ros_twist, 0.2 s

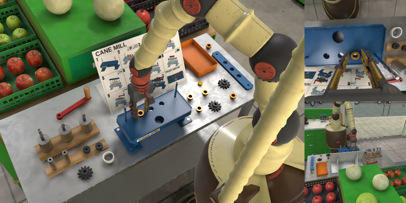R 485 167 122, 0 0 -100, 3 100 0, 44. Base. Camera -171 591 1233, 48 -36 -80, -56 -83 3

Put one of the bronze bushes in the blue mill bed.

twist: {linear: {x: -0.049, y: -0.048, z: 0.101}, angular: {x: 0.00, y: 0.00, z: 0.00}}
gripper: {position: 0.044}
cmd_vel: {linear: {x: 0.000, y: 0.000}, angular: {z: 0.00}}
